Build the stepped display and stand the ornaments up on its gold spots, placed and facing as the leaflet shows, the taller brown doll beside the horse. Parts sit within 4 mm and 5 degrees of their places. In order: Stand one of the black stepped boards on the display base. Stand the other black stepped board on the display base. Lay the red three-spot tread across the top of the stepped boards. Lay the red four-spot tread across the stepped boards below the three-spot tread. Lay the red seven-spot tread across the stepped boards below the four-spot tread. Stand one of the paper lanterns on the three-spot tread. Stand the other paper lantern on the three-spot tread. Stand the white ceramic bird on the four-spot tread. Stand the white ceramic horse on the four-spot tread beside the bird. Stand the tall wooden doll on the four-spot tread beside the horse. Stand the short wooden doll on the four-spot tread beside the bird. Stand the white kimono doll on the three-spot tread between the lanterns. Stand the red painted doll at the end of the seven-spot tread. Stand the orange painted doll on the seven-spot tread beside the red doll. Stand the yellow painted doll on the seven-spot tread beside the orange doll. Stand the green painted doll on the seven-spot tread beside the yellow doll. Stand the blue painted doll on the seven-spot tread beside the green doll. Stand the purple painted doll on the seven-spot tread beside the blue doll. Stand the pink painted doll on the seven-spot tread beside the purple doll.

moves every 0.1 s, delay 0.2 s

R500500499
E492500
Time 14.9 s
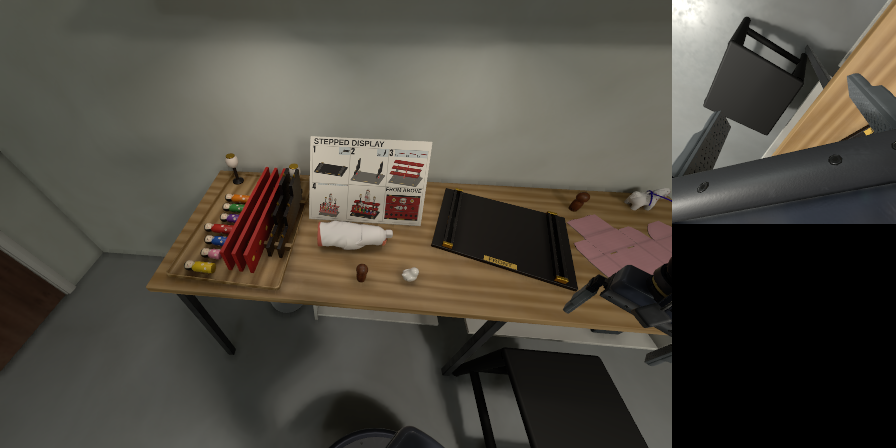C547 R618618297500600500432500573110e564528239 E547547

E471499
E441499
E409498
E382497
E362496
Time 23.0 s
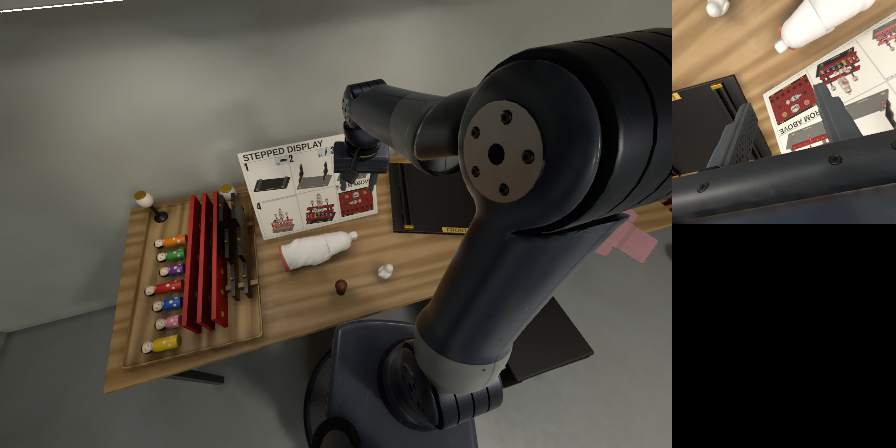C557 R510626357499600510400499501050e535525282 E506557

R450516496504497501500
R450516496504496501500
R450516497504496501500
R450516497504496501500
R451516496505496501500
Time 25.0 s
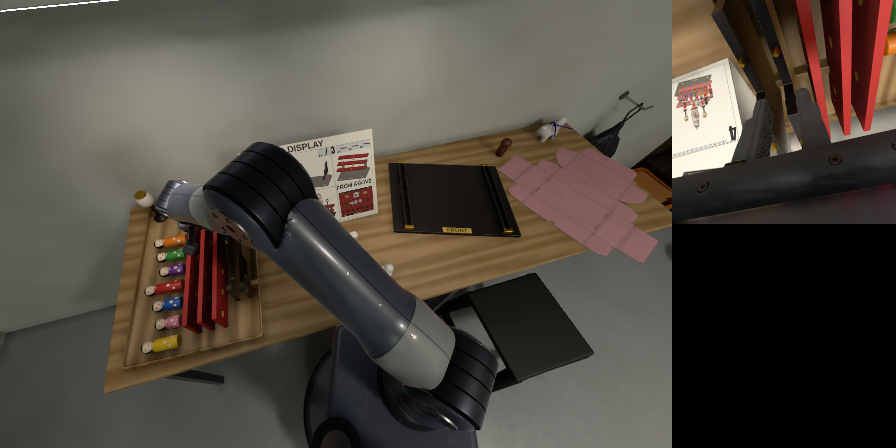C557 R417663353492594533403500478024e481559298 E506557

hold
hold
hold
R502498499
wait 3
R500505501501500500500
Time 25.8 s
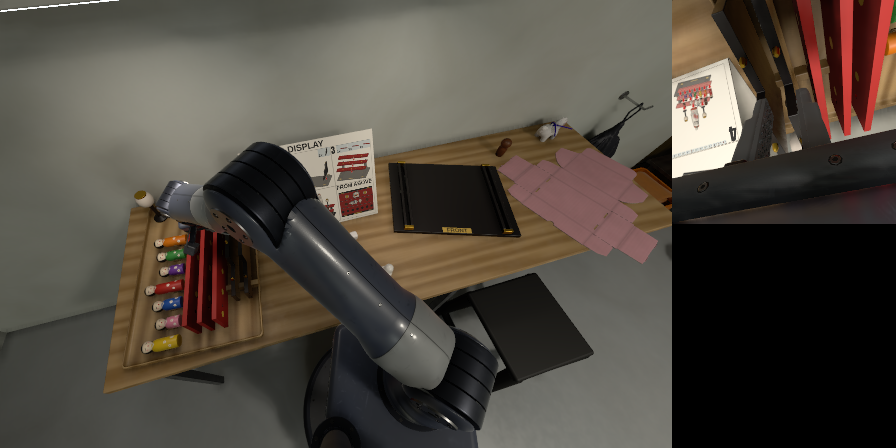C557 R417663353492594533403500478024e481558298 E506557

R499512502
R498518504
R498520507
R499523508
R499525508
R499525509
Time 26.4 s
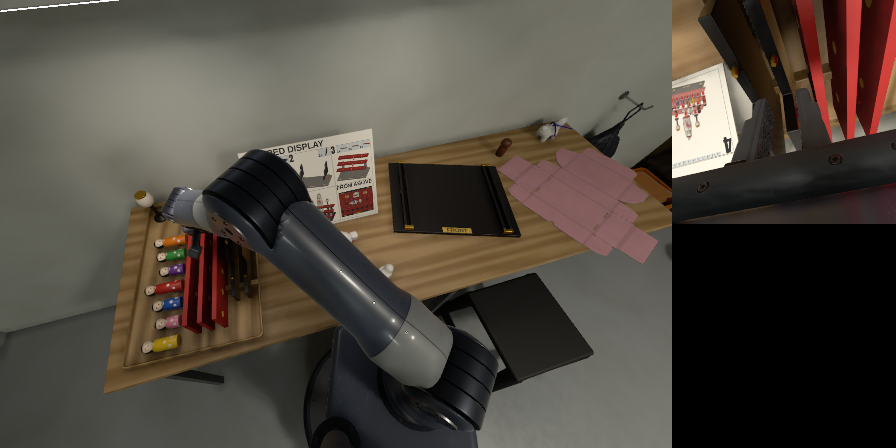C557 R416670355492594533403500478024e478563300 E506557

R498523509
R499521507
R500518506
R500513505
R500509503
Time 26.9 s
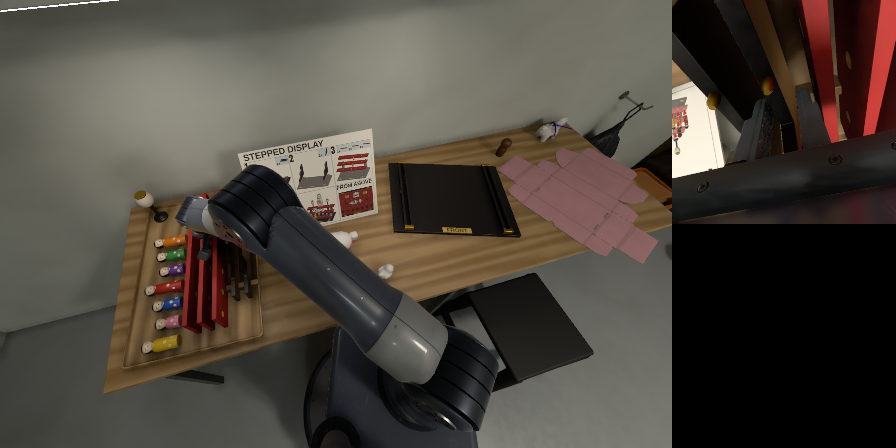C557 R415685360493594533403500478024e474576305 E506557

R500504501
R500500500
hold
R501499499500499501476
hold
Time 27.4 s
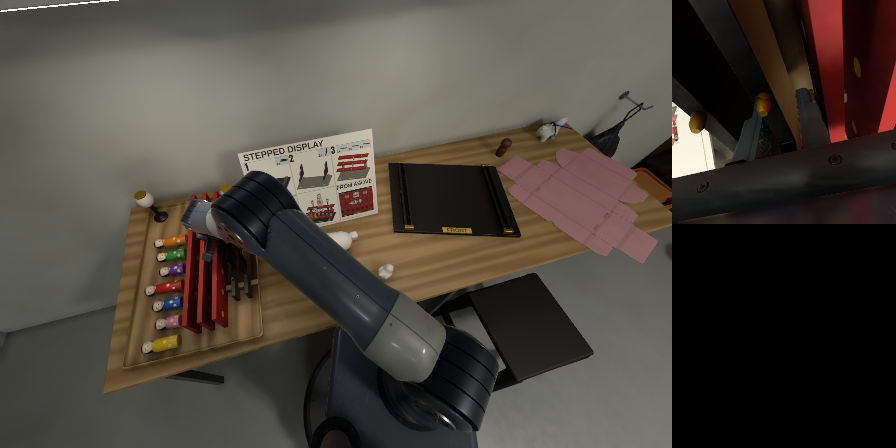C557 R415689361492594533403500478024e473578306 E506557

R501499500500500500500
hold
hold
R501499499
hold
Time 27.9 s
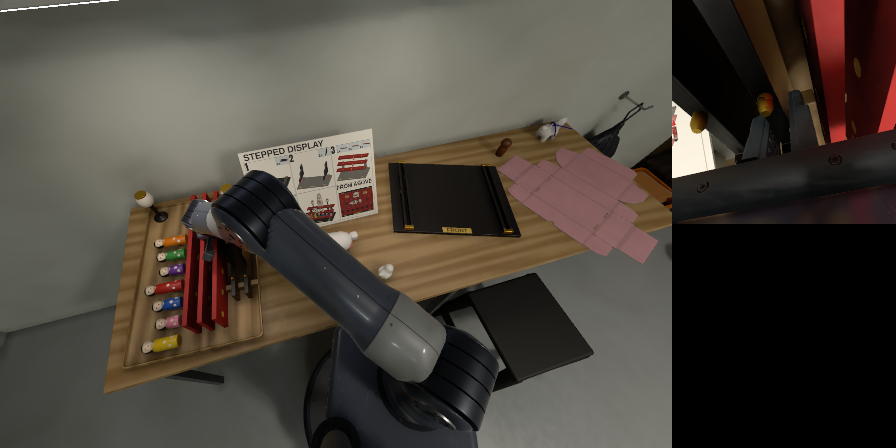C557 R415688361492594533403500477012e473578306 E506557

hold
R501491500
R501483500
R501475500
R501471499
R501464498
R501458495500499501500
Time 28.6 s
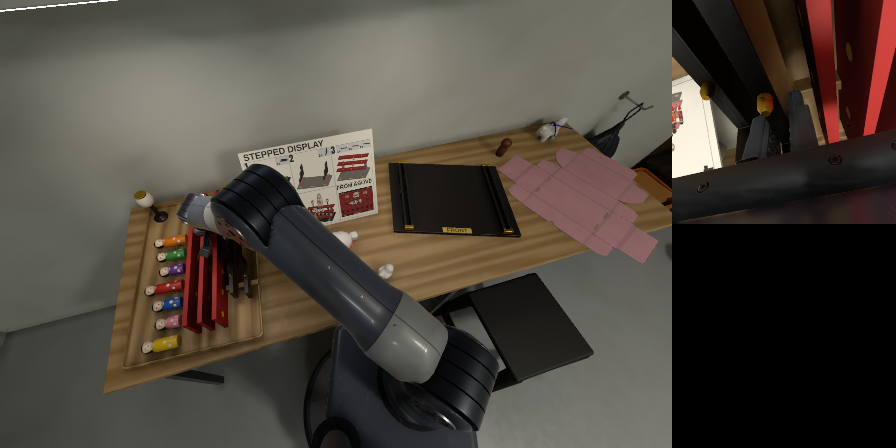C557 R415681361492594533403500477012e475574305 E506557

R503453491500498502500
R506449488499498503500
R510450486499498503500
R514451484499498504500
R520452484499498504500
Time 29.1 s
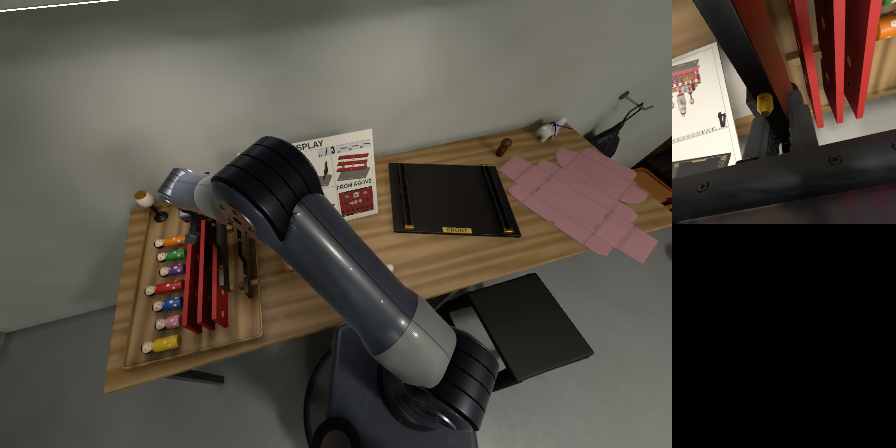C557 R417655357487594532404495474012e485554298 E506557

R527455486499498504500
R534460490499498503500
R540466495499500503500
R545473502
R548479507500502500500
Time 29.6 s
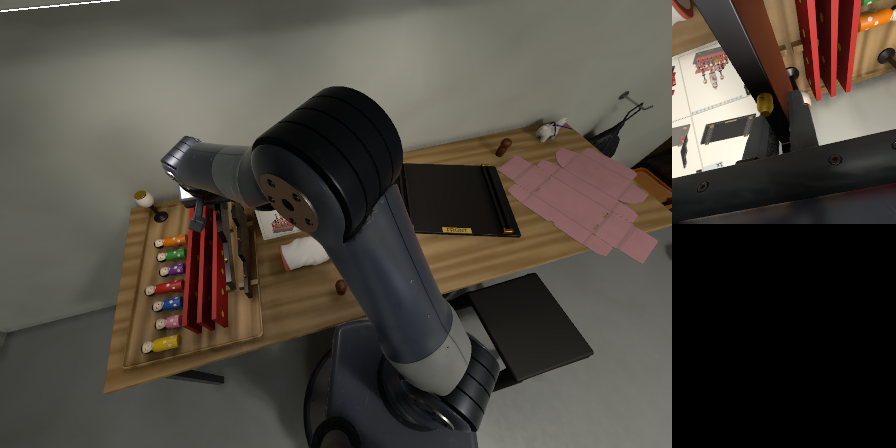C557 R433632351479593530405488471012e504536288 E506557

R551485512500504498500
R551489515501505497500
R551492517501505497500
R552494518500505496500
R553496519499506496500
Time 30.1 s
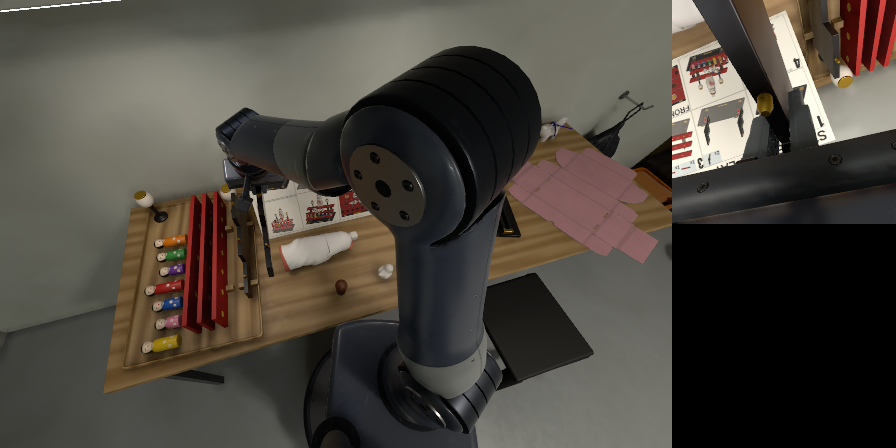C557 R456625356483593532403490477012e517529284 E506557

R551497519499506496500
R552498518499506495500
R552499518499506495500
R551500519499506496500
R552500520498506496500
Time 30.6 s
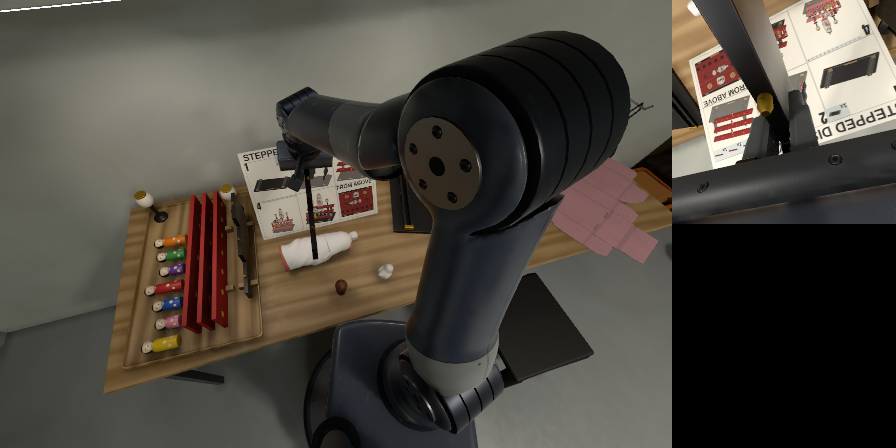C557 R484623367493595532401497487012e526527285 E506557

R551501520498505496500
R550502521498505497500
R548503523498505498500
R546504525498504499500
R545506527498503499500
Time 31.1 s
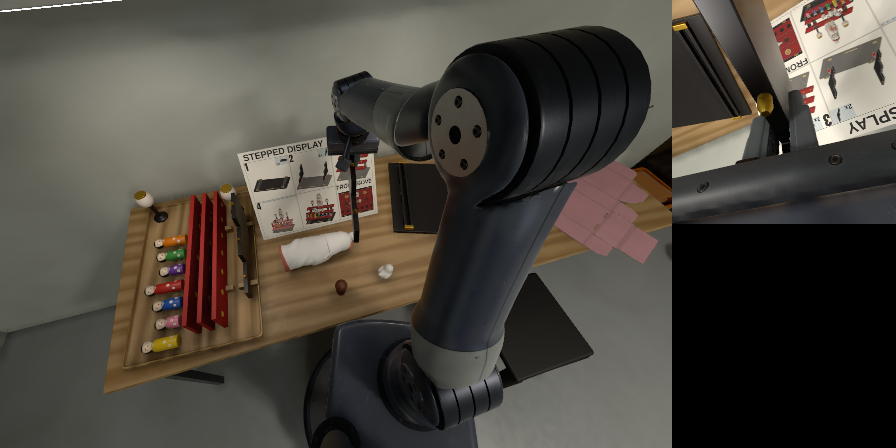C557 R512625379502596528400503497012e532528290 E506557

R543508528498503500500
R541510530498502501500
R539512531499502501500
R538515532500501501500
R536519533501501501500
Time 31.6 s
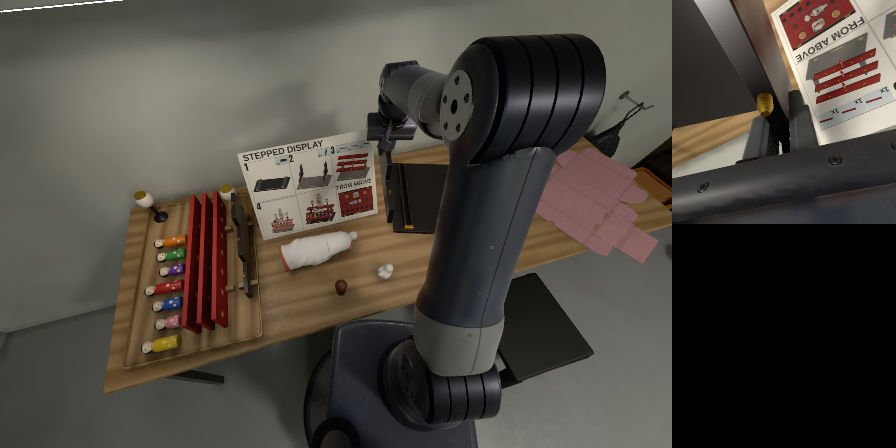C557 R535630395503597524400503502012e538534303 E506557

R533523532501501502500
R530526532
R529530531502500501500
R526533529
R523536526503500500500
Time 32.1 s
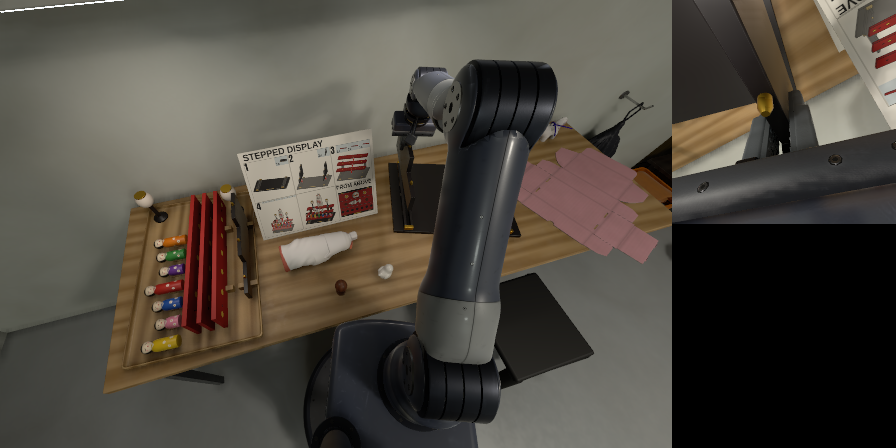C557 R553643413501597524400500504012e547547321 E506557

R520539524
R516540519502501500500
R511541516502501500500
R506536509
R503530504
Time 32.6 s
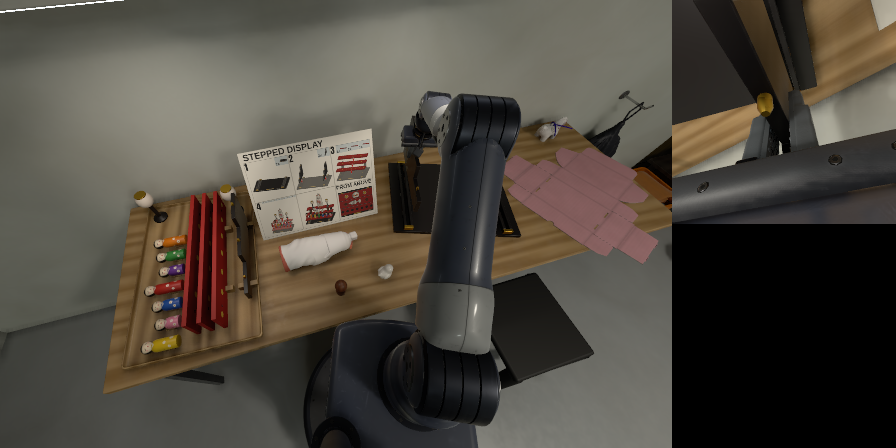C557 R565664427501596528400499504012e554566335 E506557

R501521501
R500514499
R500506498
hold
hold
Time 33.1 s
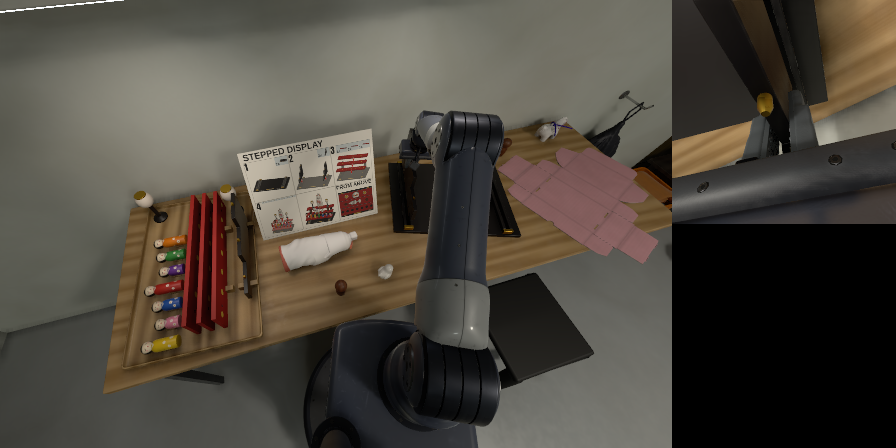C557 R566678429501596529400499504012e555577340 E506557

hold
hold
hold
R499498499
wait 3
R499502498
R499506498
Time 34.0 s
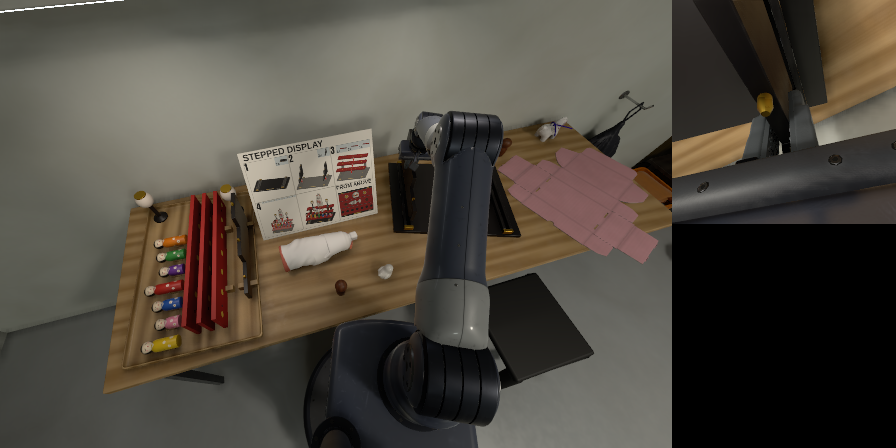C557 R566678429501596529400499504012e555577341 E506557

R499508498
R500507499501500499500
R500506500
R500504501500500500500
R500503502
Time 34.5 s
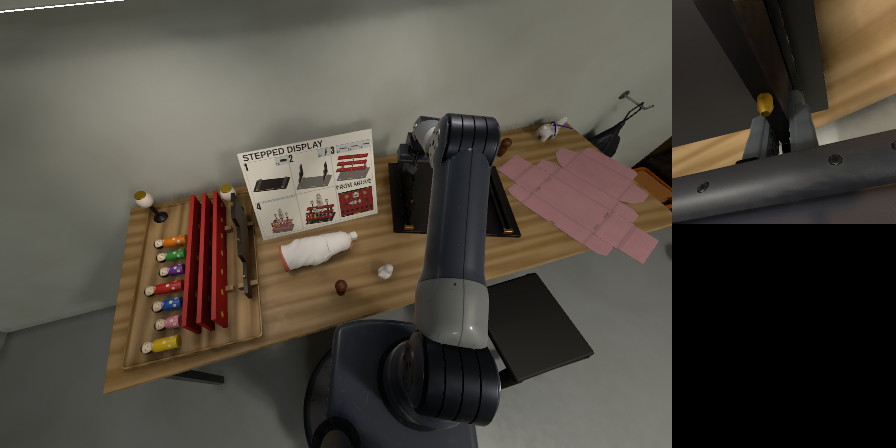C557 R565682428501596529400500504012e555578341 E506557

R500503501
R500503500502500500500
R501503498503500500500
R501502498503500500500
R501503498503500500500
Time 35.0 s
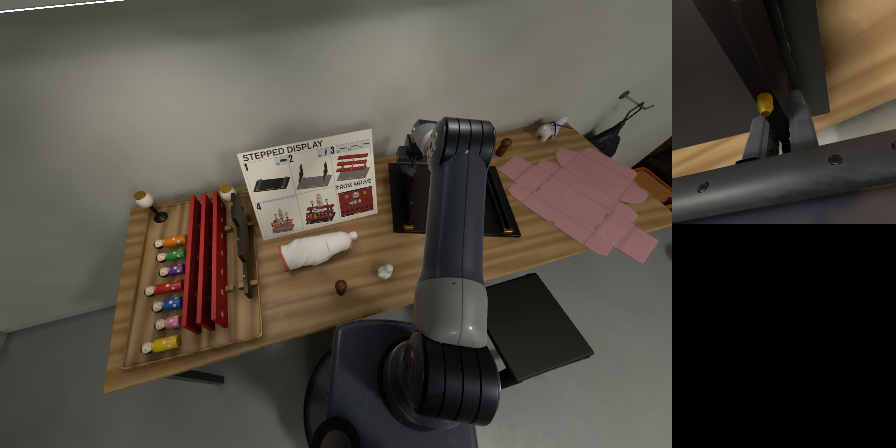C557 R565684429501595530400500504012e555581342 E506557

R500503497
R500502497502499500500
hold
R500501498
hold
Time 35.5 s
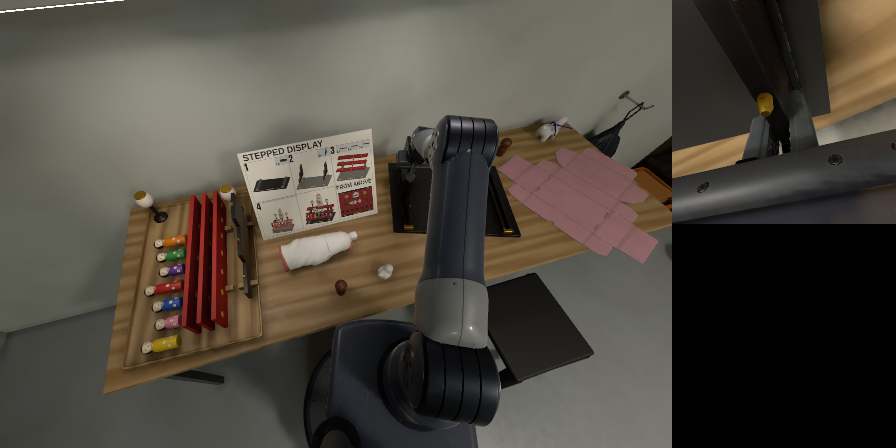C557 R565686429501594535400500504012e555579342 E506557

hold
R500501499500500500512
R500500499
hold
hold
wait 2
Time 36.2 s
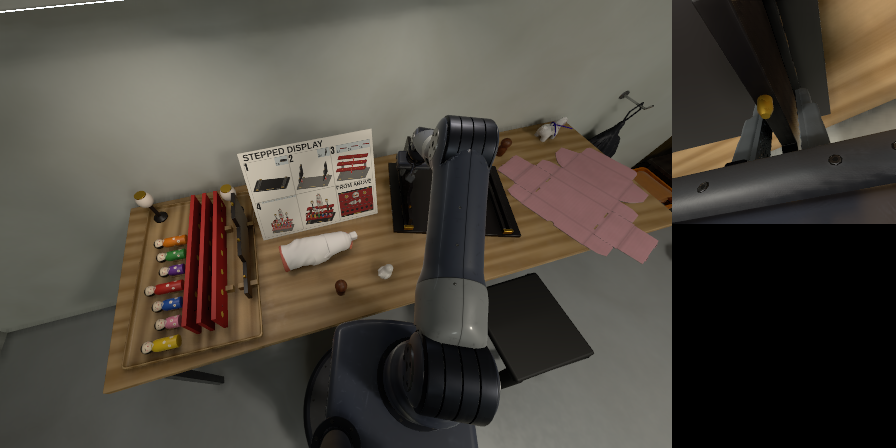C557 R565687428501594535400500504024e555579342 E506557

hold
R500491496
R500483493
R500474490
R500467487
R498459483
R495455480
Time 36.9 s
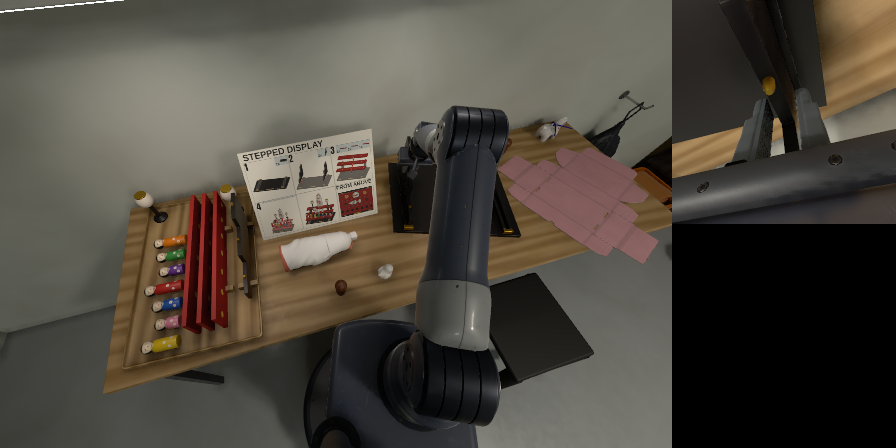C557 R565678425501594535400500504024e555573339 E506557

R487457476501499501500
R478462471502497502500
R470470468503497502500
R466476467504497502500
R463481466504496503500
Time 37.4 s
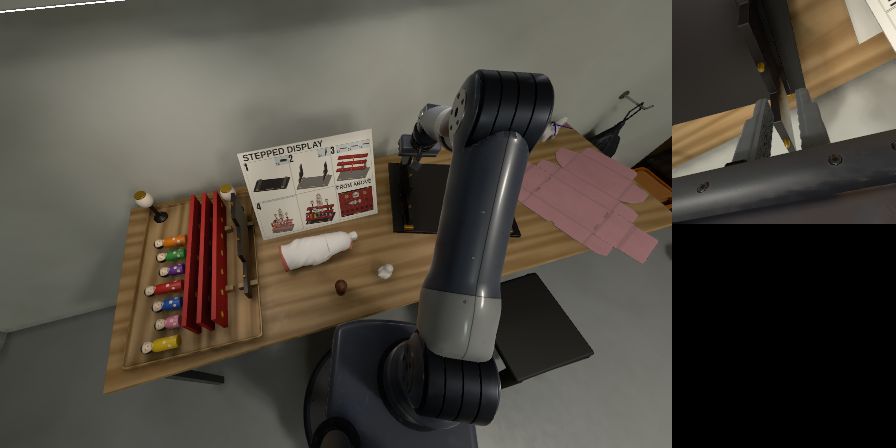C557 R556655411498592538400498501024e550549322 E506557

R462484464505496503500
R462489465506496503500
R461492465508496502500
R461494466509496502500
R460495465510496502500
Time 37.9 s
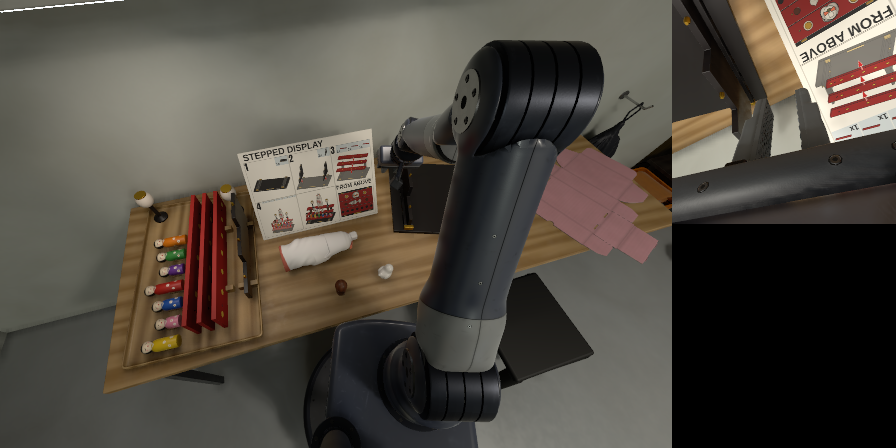C557 R537648394492588546400494494024e543537309 E506557

R460497467511497501500
R458498469512498501500
R457498469511498500500
R457498469510499499500
R457498469508499499500
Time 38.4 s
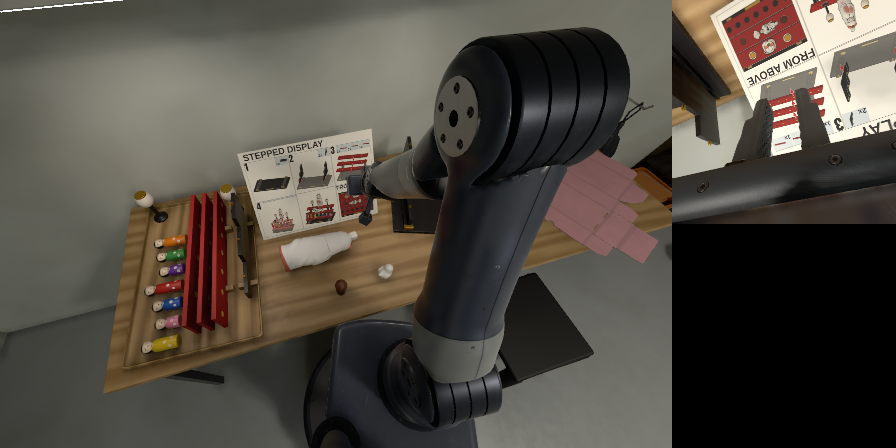C557 R513646374487575565401494487024e532530294 E506557

R458499470507499499500
R457500469506498500500
R457501468505498500500
R458502468504498500500
R458503469503498500500
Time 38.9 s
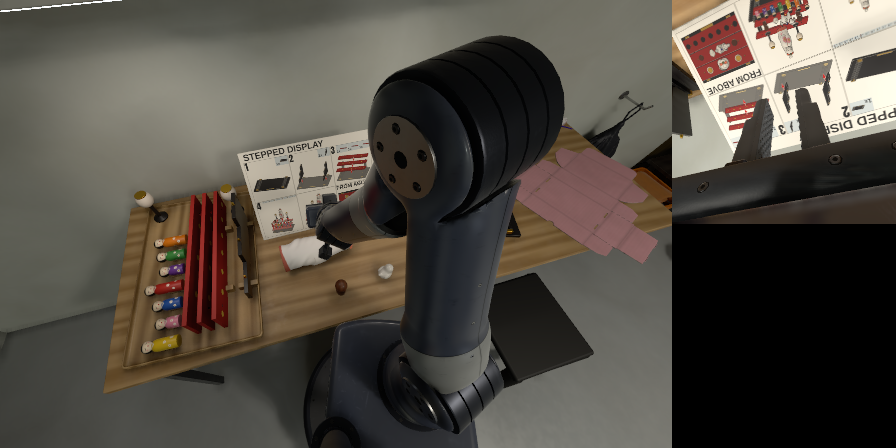C557 R492646359487567573401498485024e521529289 E506557

R457505469503498501500
R457506471503498501500
R455509474503497500500
R454511478503497500500
R453514481503498500500
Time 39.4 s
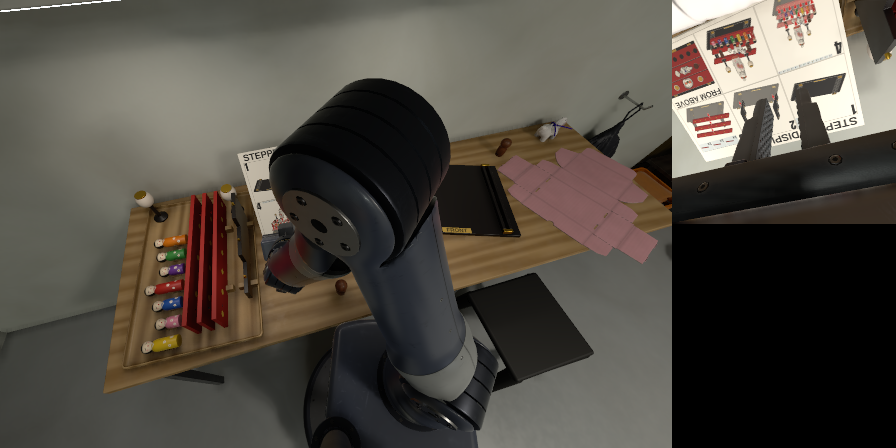C557 R465650341485562577402500481024e501534281 E506557

R453516485502498501500
R453520491502498501500
R455524497
R460528506501499501500
R467529515501499501500
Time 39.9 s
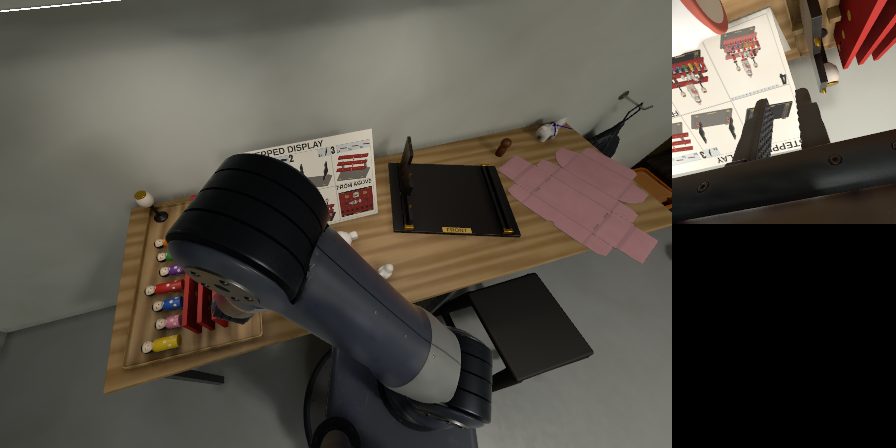C557 R440660334483558579402500478024e482548278 E506557

R479524522
R490519524
R496513520
R498509513
R500504506
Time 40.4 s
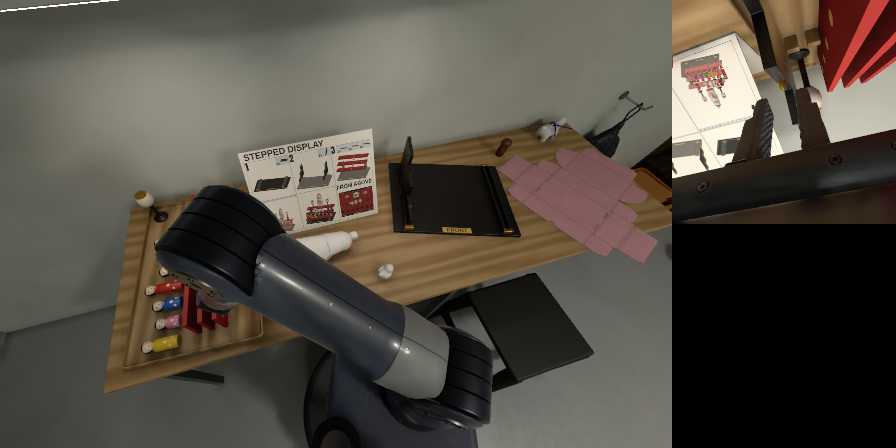C557 R429672343482557580402500478024e473560284 E506557

hold
R501499500
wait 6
R501503507
R499508514
R497513520501500501500
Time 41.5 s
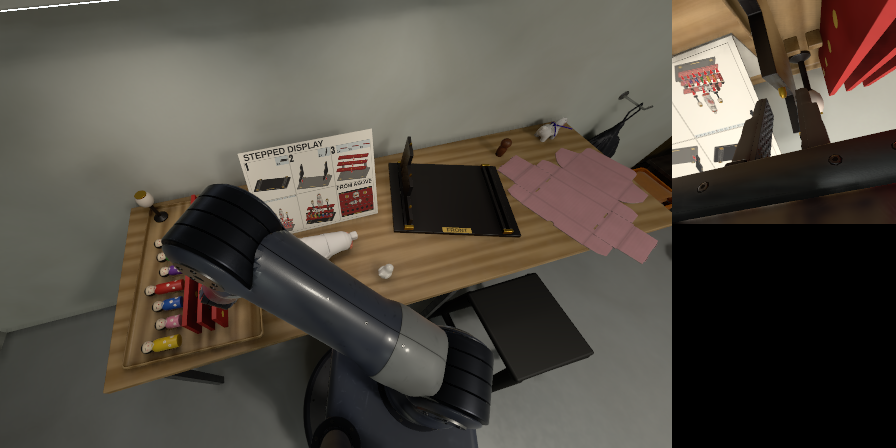C557 R428674346481557580403500478024e472563287 E506557

R496515522
R497514521
R497512518
R498509514
R499507510
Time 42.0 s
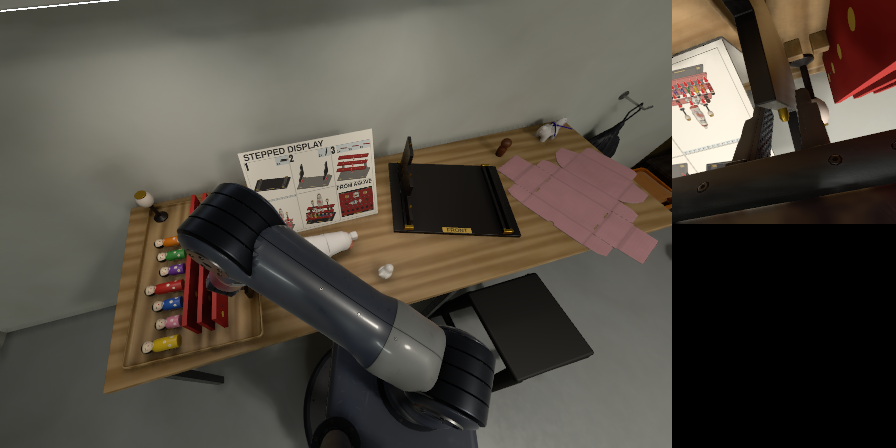C557 R426681356481557580402499478024e470571294 E506557

R499503505
hold
hold
R501499499500500500476
hold
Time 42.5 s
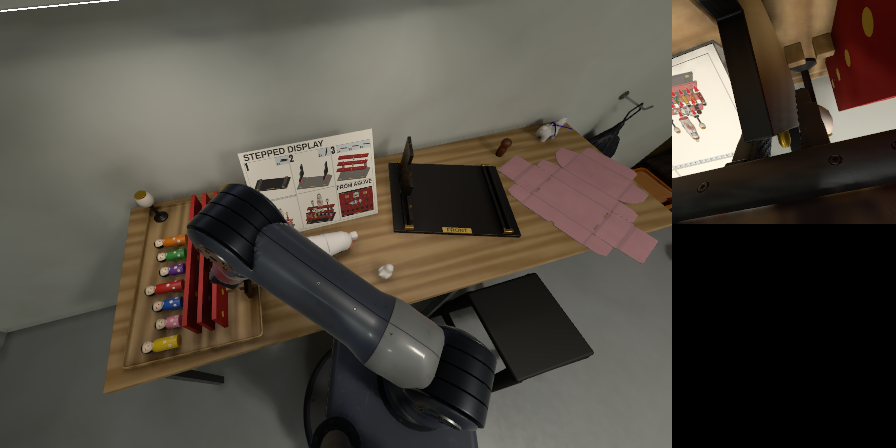C557 R425684361481557580403499478024e469575297 E506557

hold
hold
hold
hold
R501491500
R501483501
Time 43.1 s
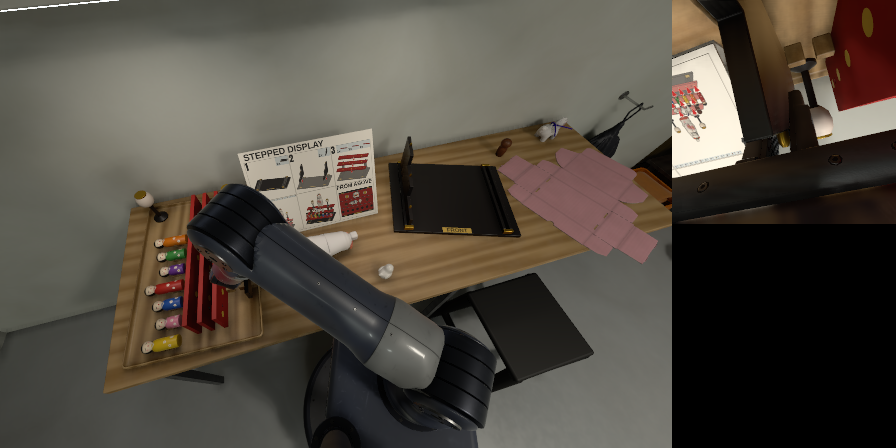C557 R425684361481557580403499478012e469574297 E506557

R502477500
R502473499
R501471499
R501472500
R500472500
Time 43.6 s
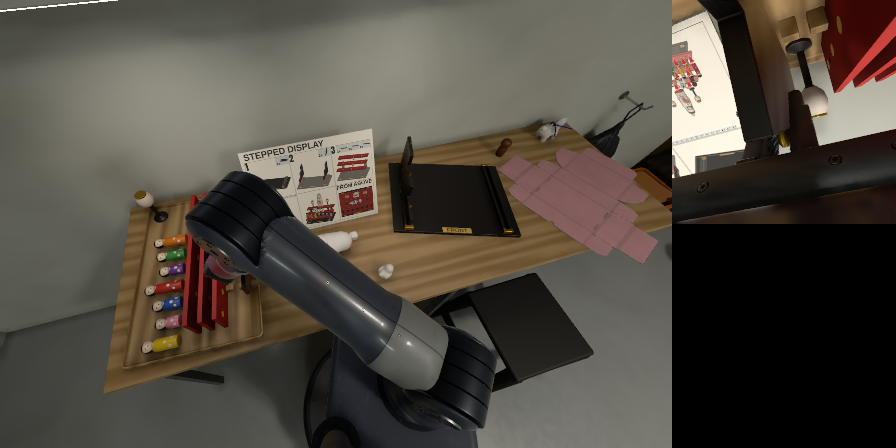C557 R425672361481557580403499478012e474565295 E506557

R501473500
R501472500
R501472500
R501472499
R501472499
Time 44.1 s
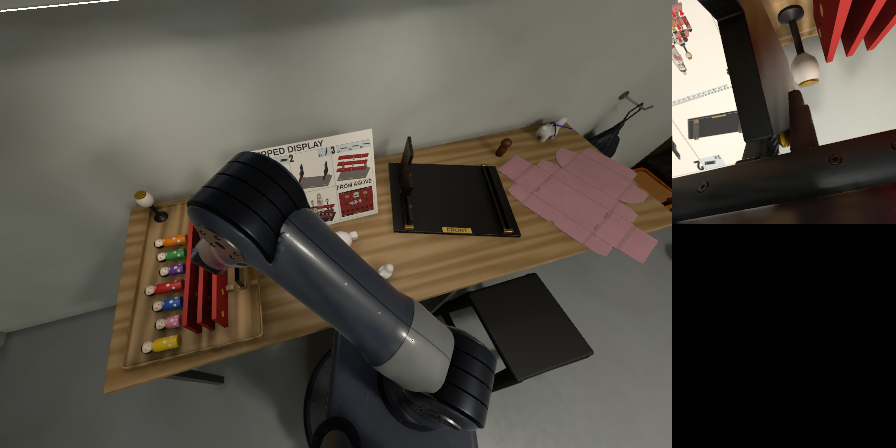C557 R425659361481557580403499478012e479557292 E506557

R503473499
R506474498
R514477495
R523478493
R535482491500501500500
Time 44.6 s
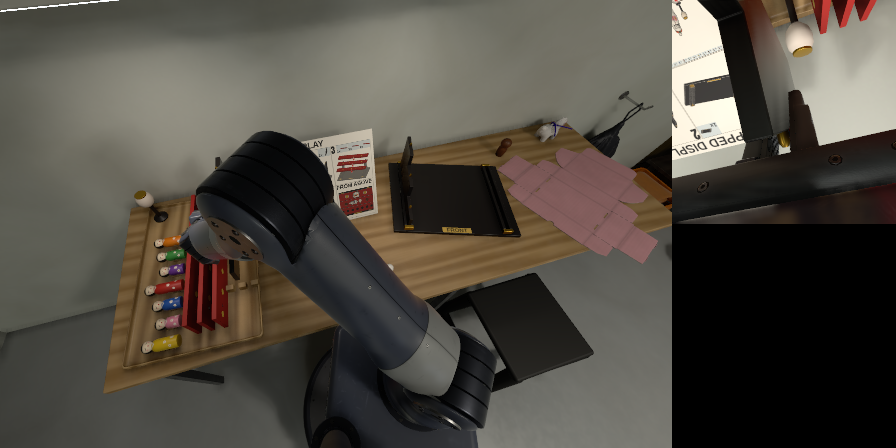C557 R427645360481557580403499478012e486548289 E506557

R545485489500502500500
R550487489500503500500
R552488492
R554490496500502500500
R555491498500502500500
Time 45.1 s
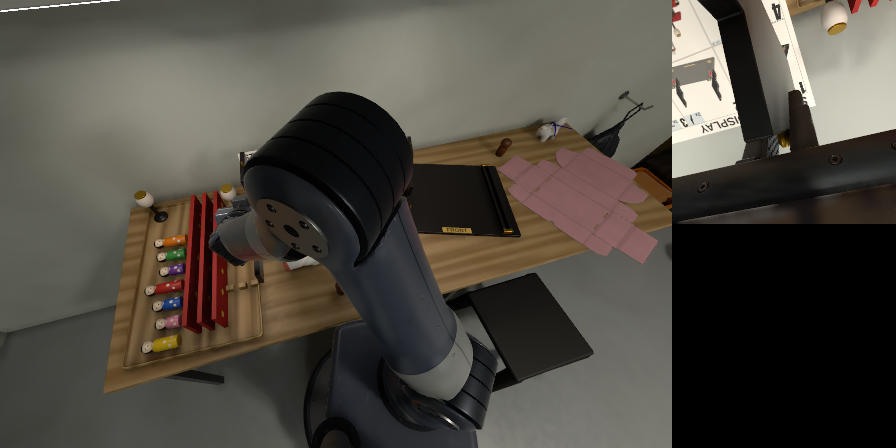C557 R449637355483557580402499480012e500536283 E506557

R554493501500502500500
R554494504499502500500
R554496508499503500500
R554498511
R553499512500502499500
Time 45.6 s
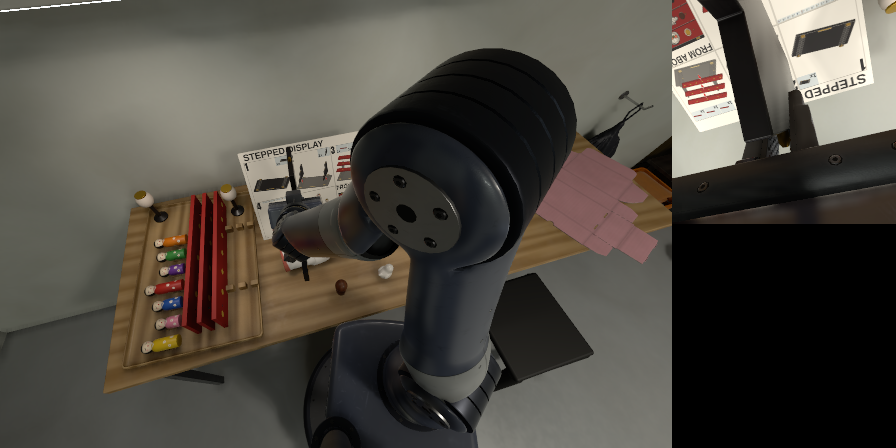C557 R478633356485558580402499483012e518527279 E506557

R553499513500502499500
R553499513500502500500
R552500513500502500500
R550499513500502500500
R543499511500502500500
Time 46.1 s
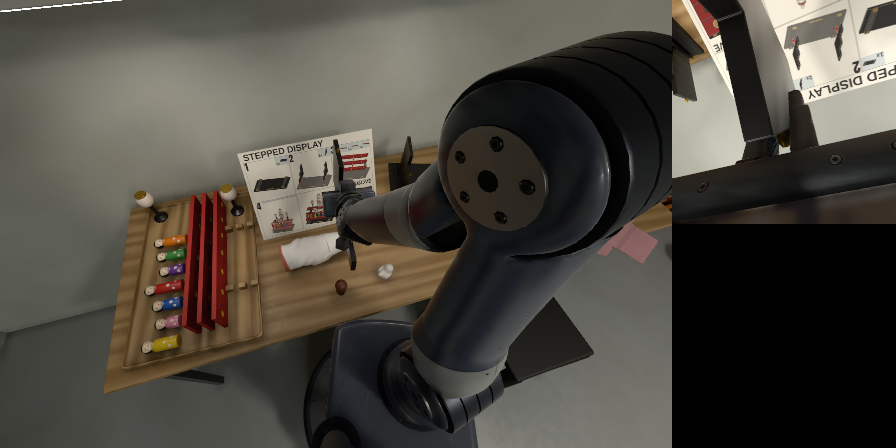C557 R507633363488558580401499486012e531525279 E506557

R527500506
R509500502
hold
hold
hold
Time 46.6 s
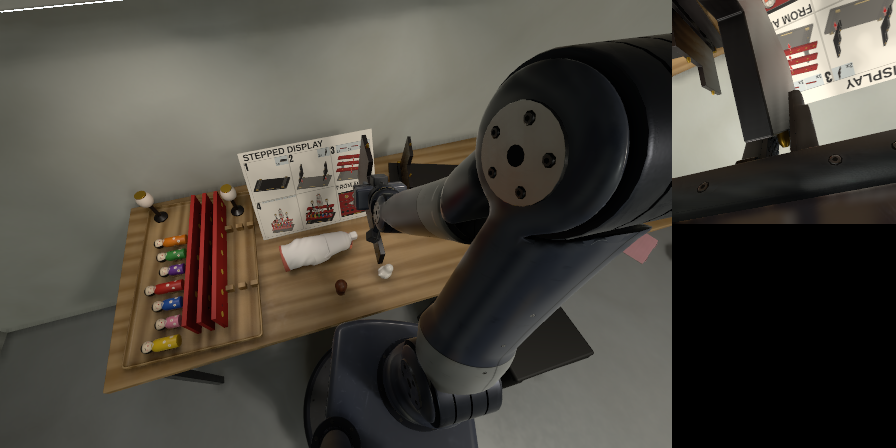C557 R521633367490559580401499488012e537524280 E506557

hold
hold
R499499500
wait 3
R518499504
R536499509500501500500
